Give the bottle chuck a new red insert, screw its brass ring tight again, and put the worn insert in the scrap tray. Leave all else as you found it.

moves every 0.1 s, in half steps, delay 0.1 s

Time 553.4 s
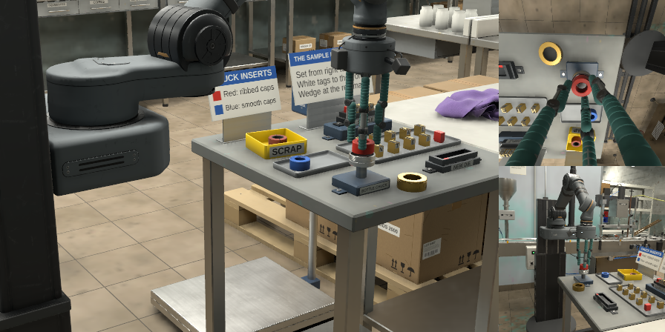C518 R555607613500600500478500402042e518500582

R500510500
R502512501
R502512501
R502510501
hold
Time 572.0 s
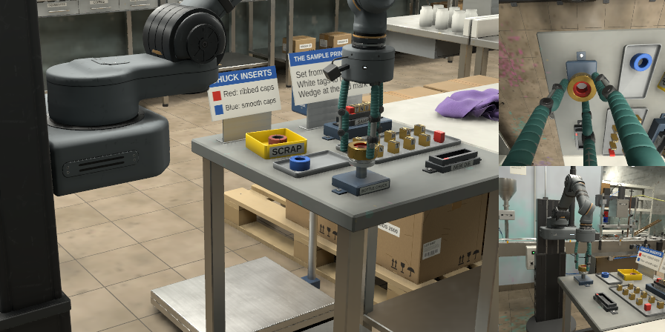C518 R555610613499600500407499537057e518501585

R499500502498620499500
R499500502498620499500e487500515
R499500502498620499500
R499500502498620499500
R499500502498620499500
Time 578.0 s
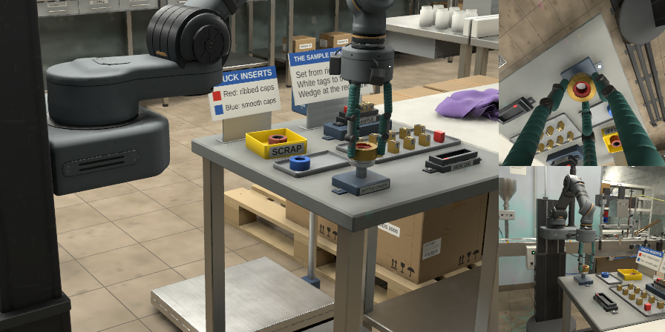C518 R555611613499600500424499436057e518502584

R499500502501614498500
R499500502501614498500
R500500500499612498500
R500500500499612498500
R499500502499614498500
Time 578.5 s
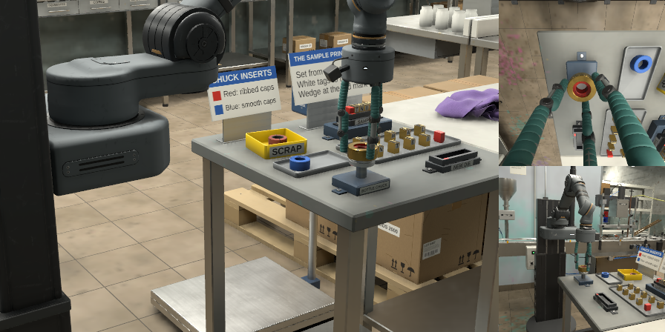C518 R555611613499600500406499534057e518501585

R499500502498612499500
R499500502498612499500
R500500500498612499500
R500500500498614499500
R499500502498614499500
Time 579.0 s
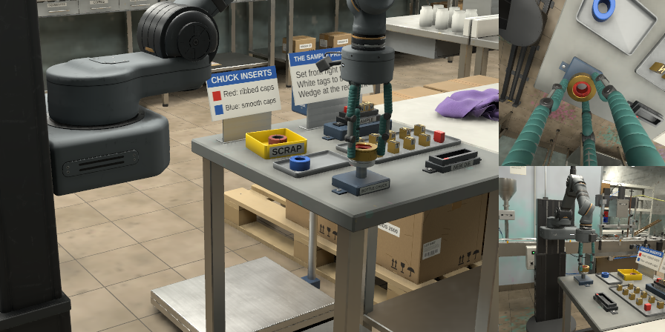C518 R555611613500600501483499599057e516501587

R499500502498612499500
R499500502498612499500
R499500502498612499500
R499500502498614499500
R499500502498614499500
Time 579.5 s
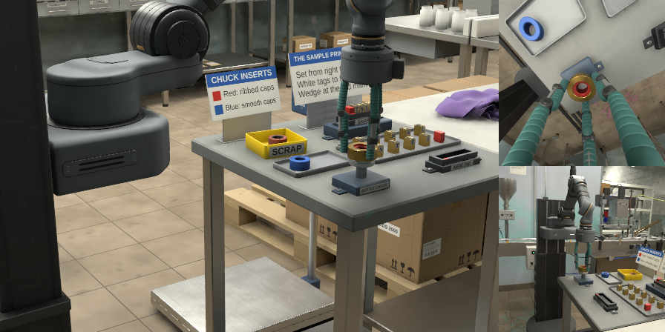C518 R555611613500600501577499564057e514502589

R499500502498612501500e488512511
R499500502498610501500
R499500502498602499500
R499500502500590500500
R499500502500576500500
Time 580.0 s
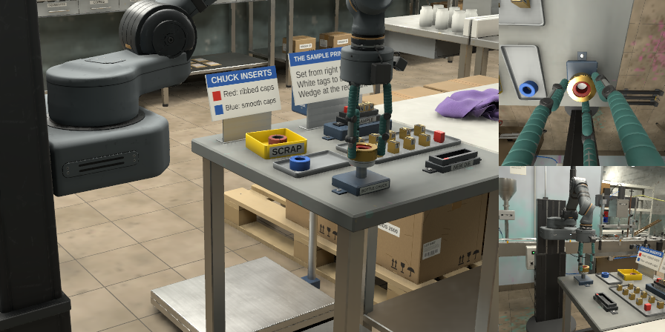C518 R555611613500600500596500470057e512504591

R499500502500564500500
R499500502500556500500
R500500500500550500500
R499498502500528500500
hold
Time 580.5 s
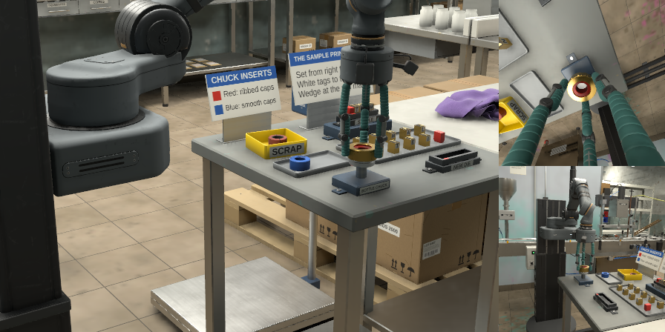C518 R555611613500600500574500433057e511505592

hold
R499500502500508500514
hold
hold
hold
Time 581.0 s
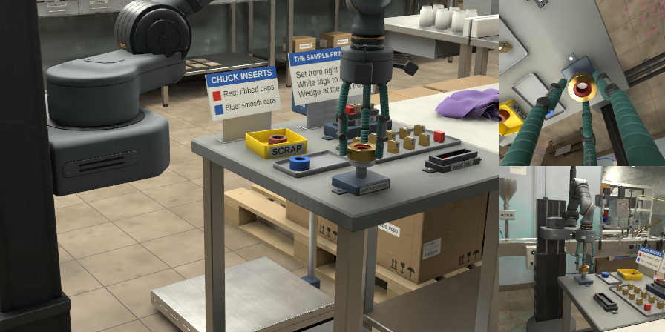C518 R555611614500600500571500430072e511505592

R501496498
R500476500
R500452500
R500424500
R500406500500500500540
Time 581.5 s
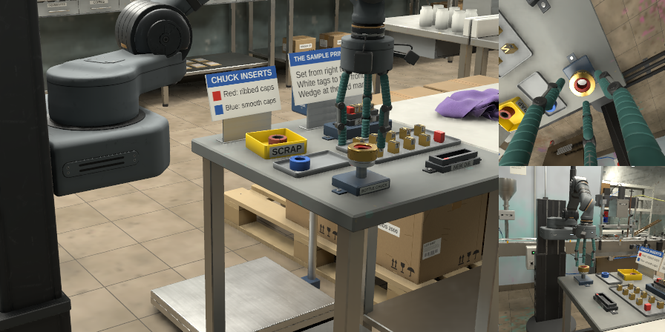C518 R555601613501600500571500429072e508500590

R501410498500500500540
R501426498499500502540
R502450501499500502540
R502472501499500502540
R500488500499500502536
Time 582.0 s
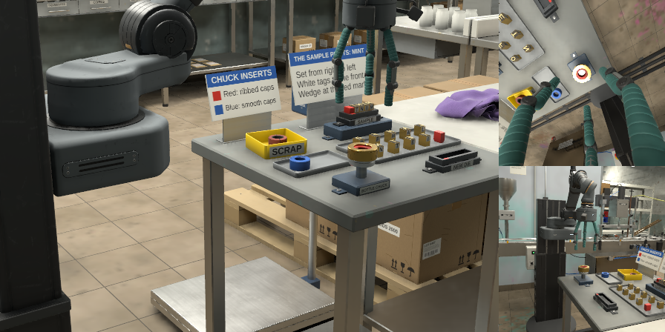C518 R555584613501600500571500429097e504495587

hold
hold
hold
hold
hold
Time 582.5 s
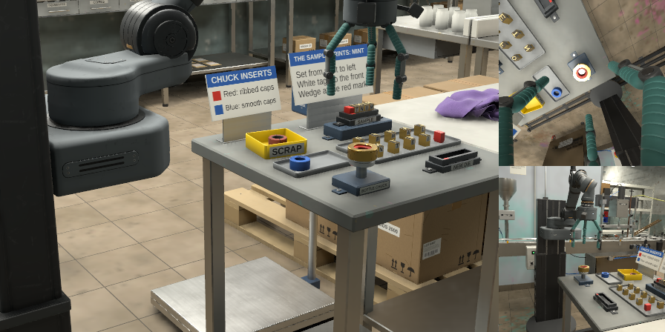C518 R555583613500600500571500429128e505495587

hold
hold
hold
hold
hold
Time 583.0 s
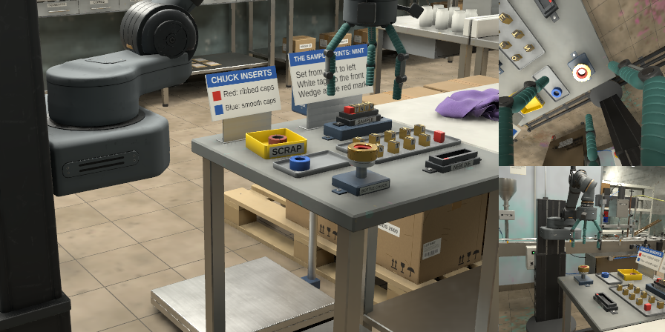C518 R555583613500600500571500429128e505495587

hold
hold
hold
hold
hold
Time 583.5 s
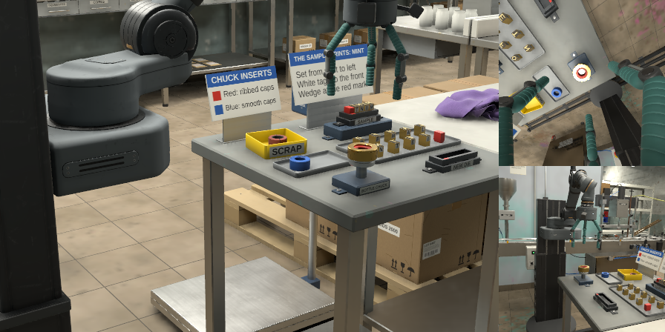C518 R555583613500600500571500429128e505495587

done
